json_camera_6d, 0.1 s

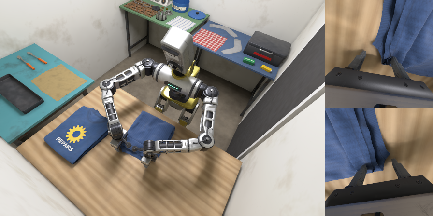R -257 232 1087, -6 56 82, -45 72 -53, 72. L -79 317 1042, -7 57 82, 45 -71 53, 72. Base. Camera 1841, 8 -59 -80
{"right": {"position": [-0.257, 0.232, 1.087], "rotation": [0.889, 0.406, -0.212, -0.454, 0.719, -0.526], "gripper": 0.072}, "left": {"position": [-0.079, 0.317, 1.042], "rotation": [-0.889, -0.407, 0.211, 0.454, -0.715, 0.532], "gripper": 0.072}, "base": [0.000, 0.000, 0.000]}

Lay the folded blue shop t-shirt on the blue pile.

{"right": {"position": [-0.256, 0.232, 1.090], "rotation": [0.889, 0.404, -0.215, -0.454, 0.722, -0.522], "gripper": 0.072}, "left": {"position": [-0.077, 0.314, 1.046], "rotation": [-0.888, -0.409, 0.210, 0.455, -0.719, 0.525], "gripper": 0.072}, "base": [0.000, 0.000, 0.000]}
